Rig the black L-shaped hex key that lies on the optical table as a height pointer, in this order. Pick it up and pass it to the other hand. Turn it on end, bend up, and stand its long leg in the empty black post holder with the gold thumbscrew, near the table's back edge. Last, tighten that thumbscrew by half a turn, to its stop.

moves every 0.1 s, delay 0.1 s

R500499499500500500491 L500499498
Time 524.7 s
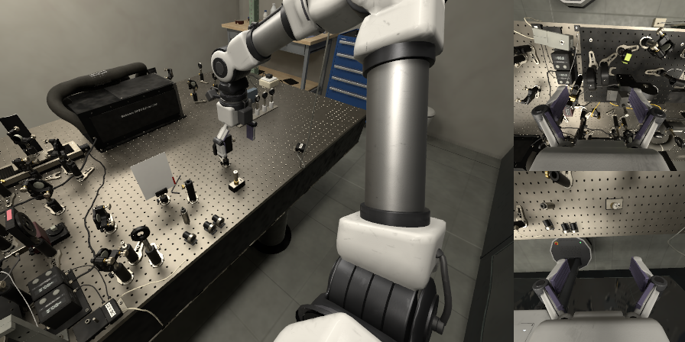C542 R488593379500600500567500574096e543502335 L366593270500600500432500426096e417500223

R494502508500493500500
R484507522500482500486
R474513533500472499500 L500500499
R468517538501466500489
R466519537501464500500
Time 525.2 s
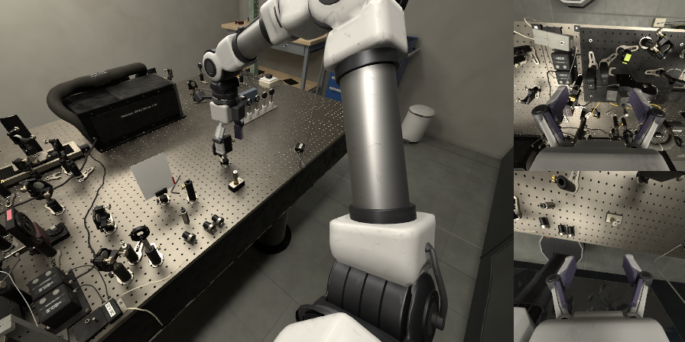C542 R480597389501600499545500589074e533506339 L366593270500600500433500426096e417500223

R467520534502463501490
R466522529502463502500
R466524526502463502491
R465525523503463502500
R464527520503463503492 L500500499
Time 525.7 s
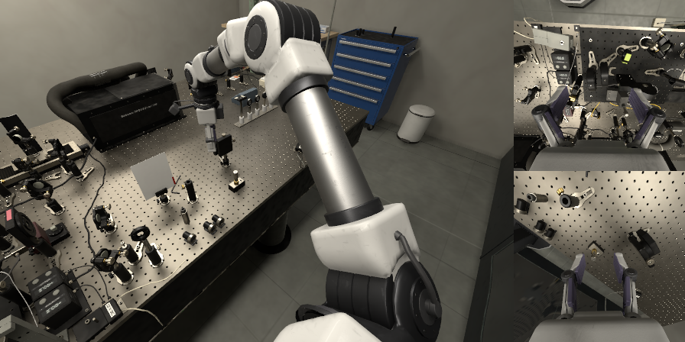C542 R462609406500600501477499597049e507525348 L366593269500600500433500426096e418500222

R464528515503463503500
R464529512503463503492
R465529508503464503500
R465530505503463504492
R465531501504464504500
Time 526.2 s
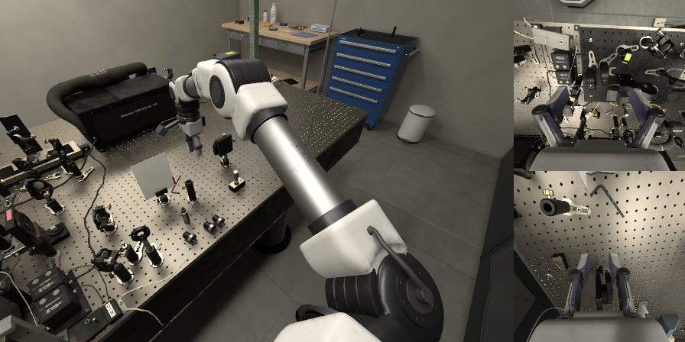C542 R444624412495600502424495564024e493545351 L367593269500600500433500426096e418500222

R465532498504463505495
R466535495503466505500
R468539493503470504500
R475539491503479503500
R485535491502489502500
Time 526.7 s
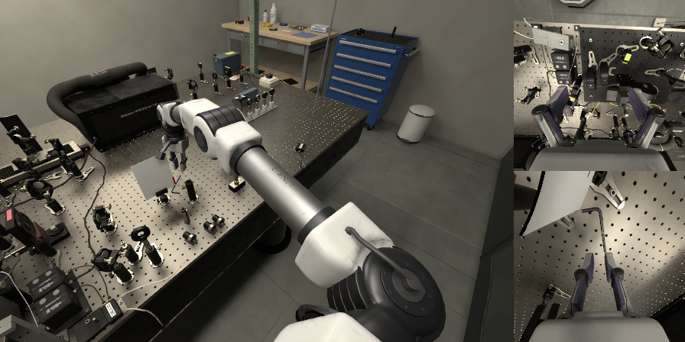C542 R428643411488599501402488516019e483568350 L367593269500600500433500426096e418500222

R493523493
R499510496
hold
hold
hold
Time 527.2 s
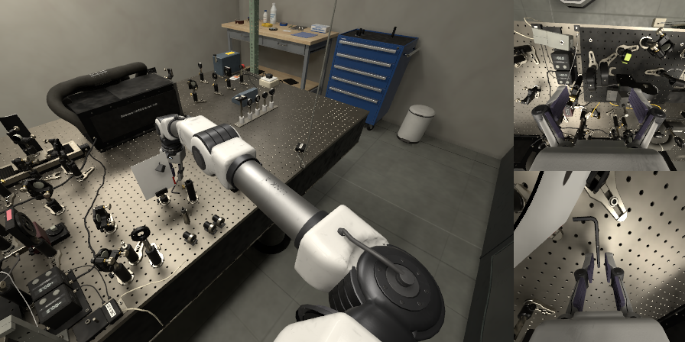C542 R425649410487599502402487513019e481574350 L367593269500600500433500426096e418500222

hold
R502499497
R502502496500500501500
R503505495
R503506496
R502506496
R502504497
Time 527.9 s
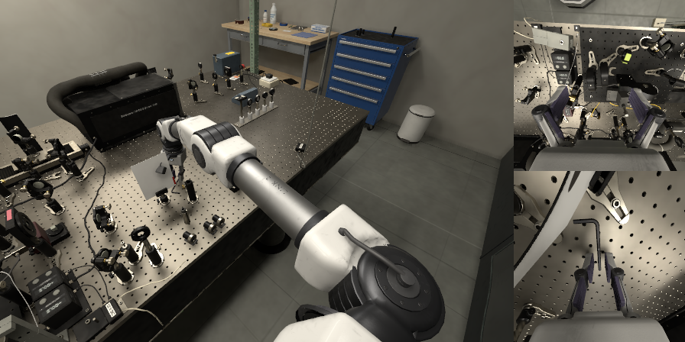C542 R425651409486599502402486513019e481574350 L367593269500600500433500426096e418500222

R502501497500500500490
R506500499500502500500
R509500500500506499500
R512499500500513498500
R513499499499520497500
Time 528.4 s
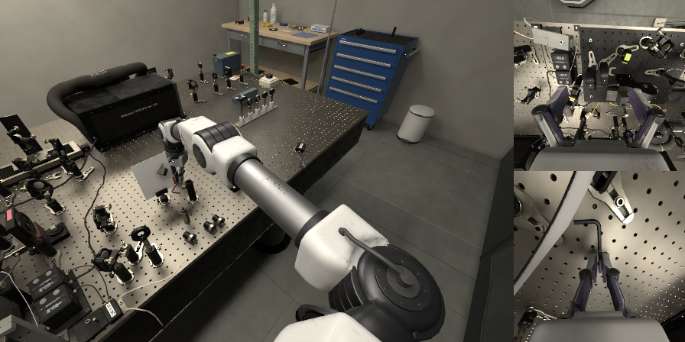C542 R427652410487599502403487518007e482571350 L367593269500600500433500426096e418500222

R513499499498525496500
R512499499498528495500
R510500498498529495500
R509500498498529496500
R509499497497530497500
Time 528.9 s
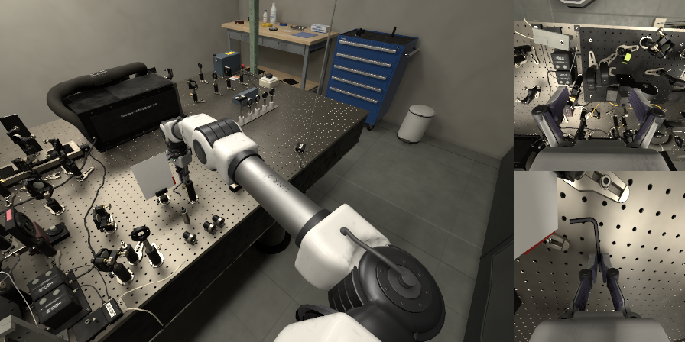C542 R432653410496600503420495560007e482572351 L367593269500600500433500426096e418500222

R509499497497530497500
R509499496498530498500
R509500496499530499500
R510499495500530500500
R510499495500530500500
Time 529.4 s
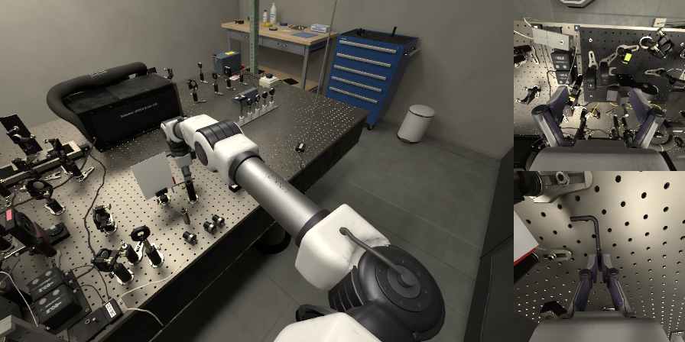C542 R436653410500600500461500592007e483570351 L367593269500600500433500426096e418500222

R509499495500530500500
R509499495500530500500
R509499495500530500500
R509499495500530500500
R509499495500530500500
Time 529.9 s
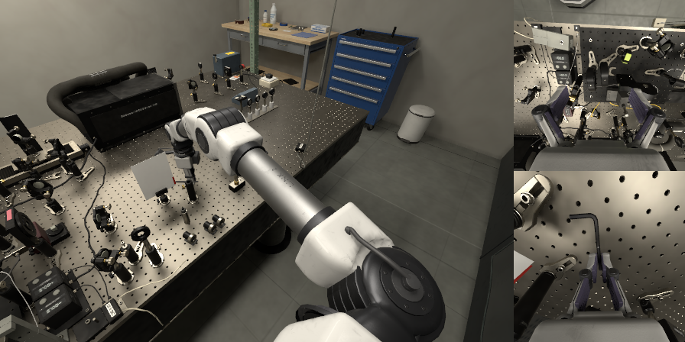C542 R440653408500600501512499599007e485563352 L367593269500600500433500426096e418500222

R509499495500530500500
R509499494500530500500
R509499494500528500500
R507499495500518500500
hold
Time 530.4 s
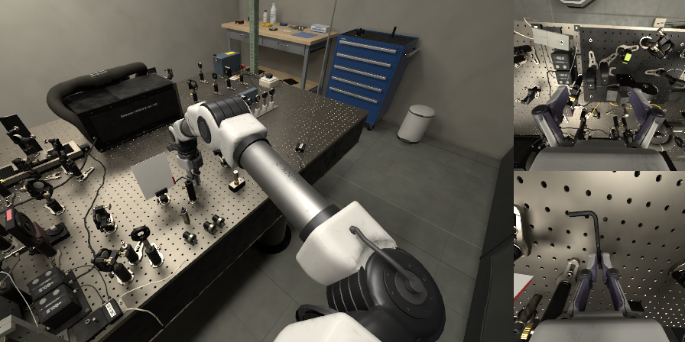C542 R444653406500600501556499583007e487558352 L367593269500600500433500426096e418500222

hold
hold
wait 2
R501498498
hold
R501498498
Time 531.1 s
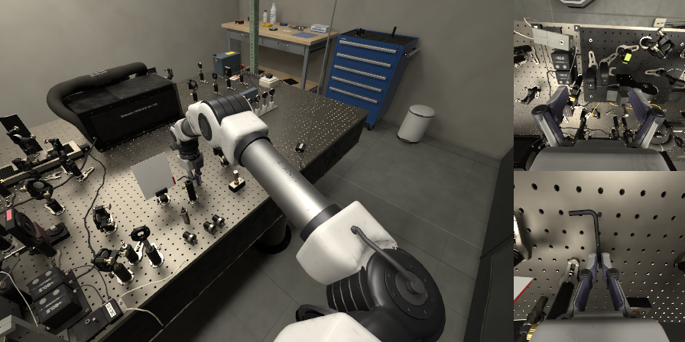C542 R444653406500600501561499579007e487558352 L367593269500600500433500426096e418500222

hold
hold
R501499498500509500500
R501499498500519500500
R501499498500527500500
R500499498500530500500
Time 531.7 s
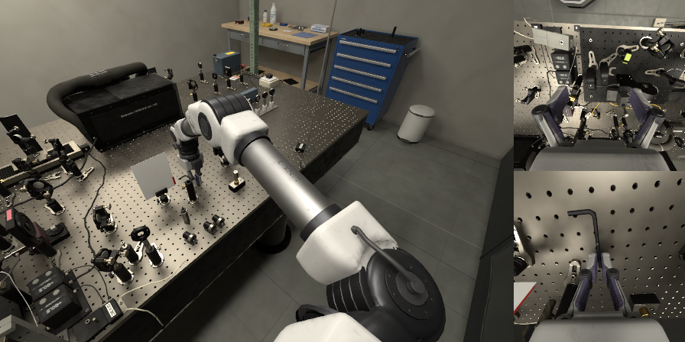C542 R444652405501600500573499568007e487557352 L367593269500600500433500426096e418500222

R501499498500531500500
R501499498500531500500
R502499498500531500500
R502499498500531500500
R502499497500531501500
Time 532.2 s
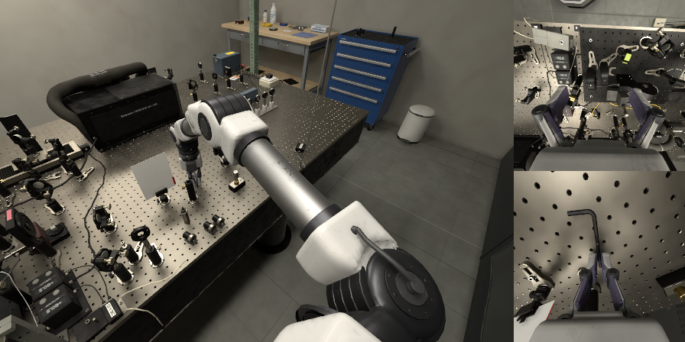C542 R445652405501600500599499515007e487557352 L367593269500600500433500426096e418500222

R503499496500531501500
R504499495500531500500
R506499494500531500500
R508499492500531500500
R512499489500531500500
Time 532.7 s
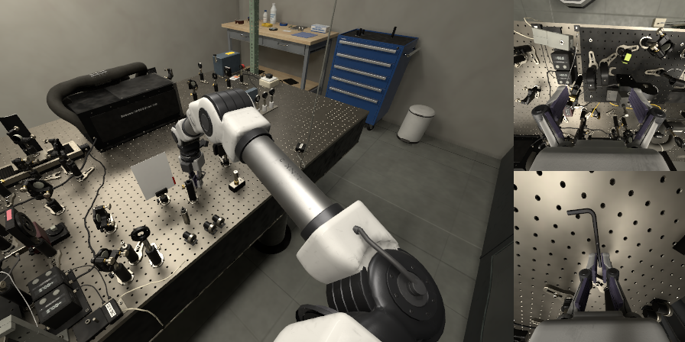C542 R446652403500600500594500467007e488555352 L367593269500600500433500426096e418500222

R516499485500525500500
R519499482500518500500
R521498480500511500500
R521498479500506500500
R520498480
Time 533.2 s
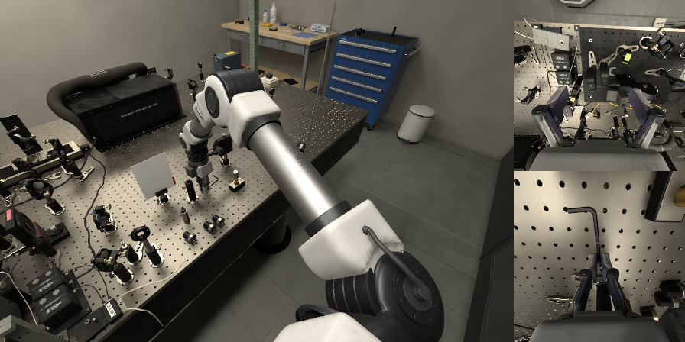C542 R456652395500600500577500437007e494543351 L367593269500600500433500426096e418500222

R517499483
R514499486
R512499488499501499500
R507499492
R503498497500499500511
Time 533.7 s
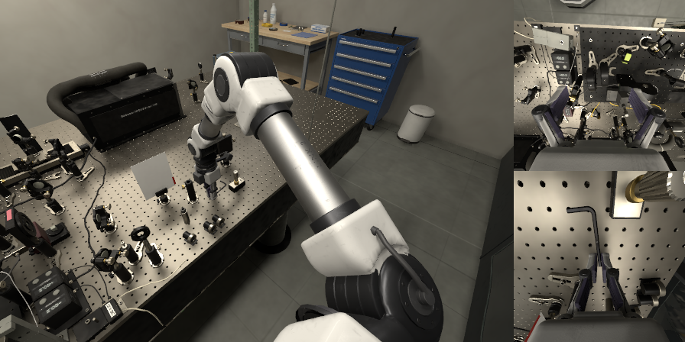C542 R462652389500600499576499436007e497538351 L366593269500600500433500426096e417500222

R502492502500493500500
R503486505500486500500
R504488509500475500500
R505495512500466500500
R506499514500461499500
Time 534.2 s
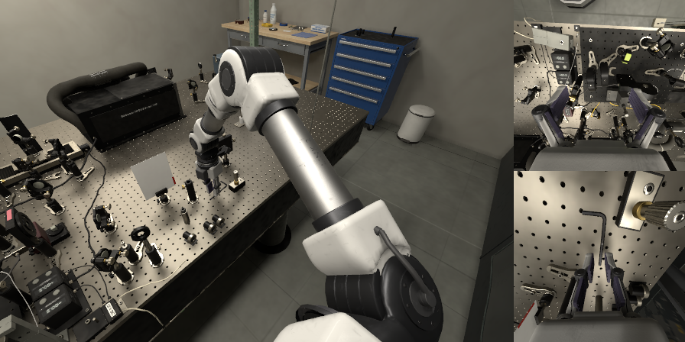C542 R463649392500600500593500463018e500537352 L366593269500600500433500426096e417500222

R506500515500460500500
R506500514500460500500
R506500514501460500500
R506499514501460500500
R506499514501460500500
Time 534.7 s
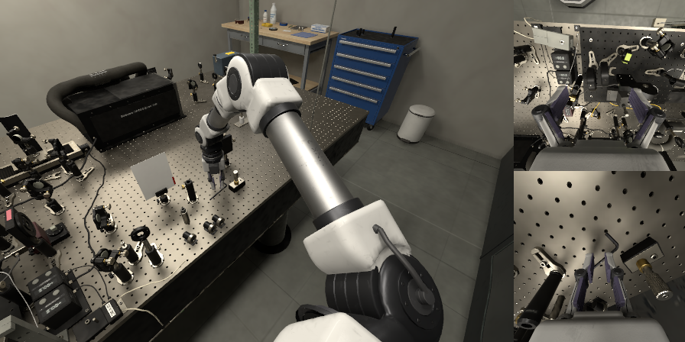C542 R466649400500600500595500531018e503540355 L367593269500600500433500426096e418500222

R506499514500461500500
R506499513500462500500
R505499511501467500500
R504499509501474500500
R502499505501484499500
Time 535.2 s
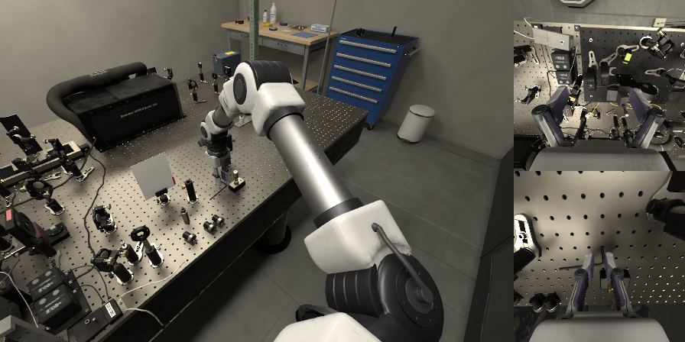C542 R469649407500600500561500580018e505544358 L366593269500600500433500426096e418500222

hold
hold
R501498498500500500500
hold
hold
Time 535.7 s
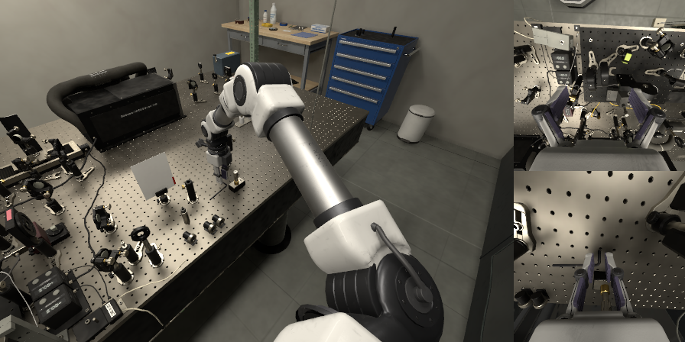C542 R469649407501600500556500583018e505544358 L367593269500600500433500426096e418500222

R502502497500502500500
R503504496500504500500
R503506496500504500500
R502506497
R501505498
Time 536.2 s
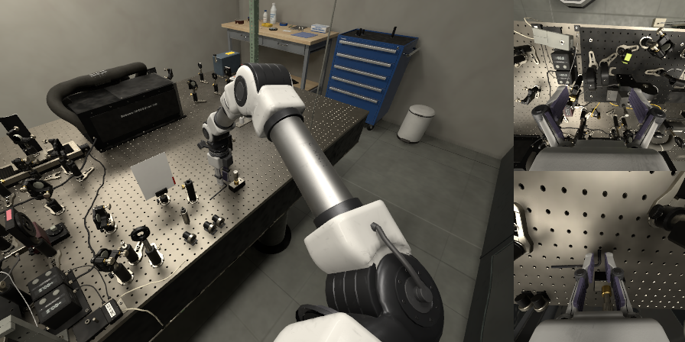C542 R470652406501600500559500581018e505545358 L366593269500600500433500426096e418500222

R499502498500500500491
R496500493501500501500
R493499486502501502500
R491498481502503502500
R491498478502505502500
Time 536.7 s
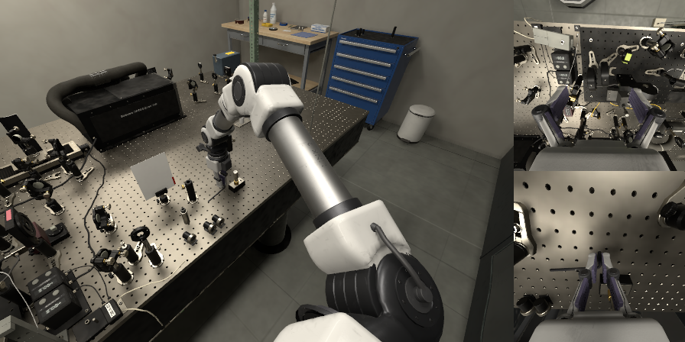C542 R467653402499600502561499579008e503543357 L366593269500600500433500426096e417500222

R492498477502508503500
R493498477502512503500
R494498477502515503500
R495498477502518503500
R497499476503521502500
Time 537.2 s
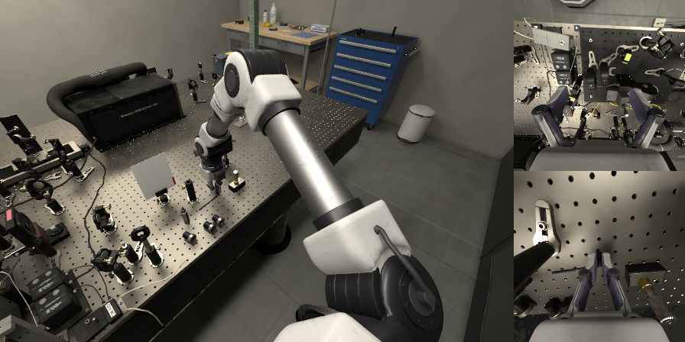C542 R464652392495600506576500564009e501536352 L366593269500600500433500426096e418500222

R498499477503524502500
R498499479502525502500
R499498481502525502500
R499498482502525501500
R498499483502526500500
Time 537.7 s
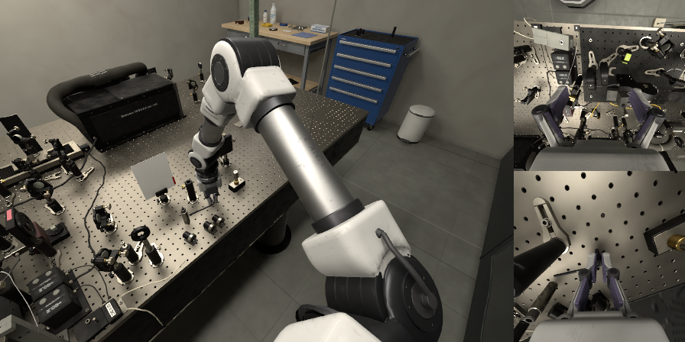C542 R462652382497599513596500527008e496531346 L366593269500600500433500426096e418500222

R495499483502526500500
R492499483502524500500
R487499485501519501500
R483500487501513501500
R480500491500505500500
